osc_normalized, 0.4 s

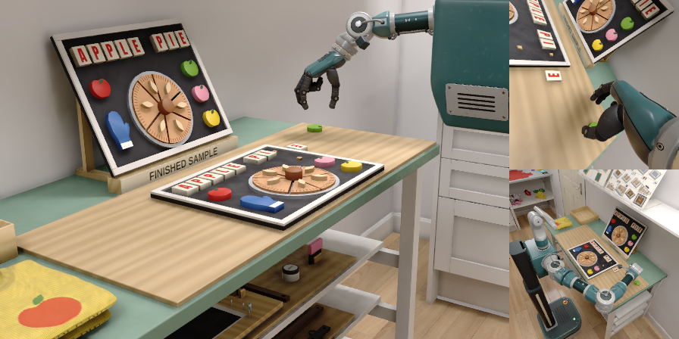R 572 -307 98, 2 3 -100, 75 66 4, 56, tips 15 11 124, 24 82 126, 7 82 125, -10 40 66, -21 39 60. Base. Camera -313 1205 480, 56 -77 -30, -81 -58 -2

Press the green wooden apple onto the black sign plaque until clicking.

[0.198, -0.296, -0.224, 0.003, -0.002, -0.210, -0.16, 0.000, 0.000, 0.000, 0.000, 0.000, 0.000, 0.000, 0.000, 0.000, 0.000, 0.000, 0.000, 0.000, 0.000, 0.000, 0.000, 0.000, 0.000]
